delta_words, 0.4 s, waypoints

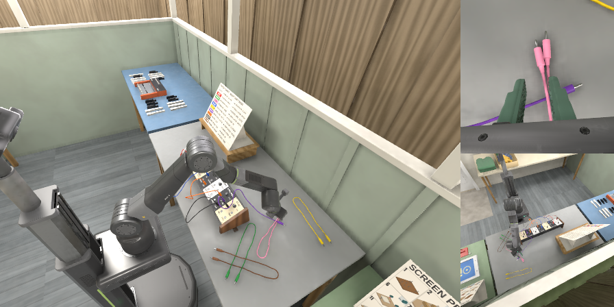R 260 965 669, 32 89 34, 72 0 -69, 26. Base. Camera 1012, 2 65 76, 100 -2 0

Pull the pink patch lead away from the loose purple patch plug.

R right 7 down 16 near 5 tipnear 1 ccw 7 tipleft 1 close 4 B500500500
